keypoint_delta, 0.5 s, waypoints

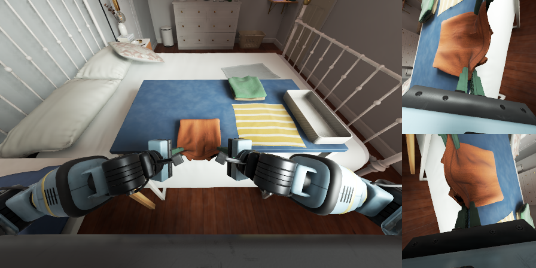R 69 406 247, -41 64 65, 2 -70 71, 5. L -75 409 244, 41 65 64, 0 70 -72, 8. Base. Head 0 52. Camera 1229, 0 78 62, 100 0 0

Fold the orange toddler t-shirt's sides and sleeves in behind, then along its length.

R501459515499503497498497503 L499459516499496502499503495 B501500500
